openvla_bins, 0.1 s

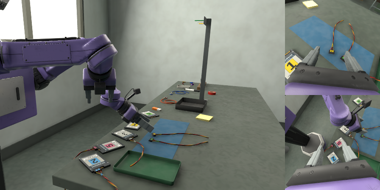R -145 10 737, -15 60 79, 98 -2 21, 60. L 25 131 958, 76 59 28, 17 24 -96, 80. Camera 409, 3 -97 -24

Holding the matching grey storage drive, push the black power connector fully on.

128 128 128 128 128 128 162 128 128 128 128 128 128 217
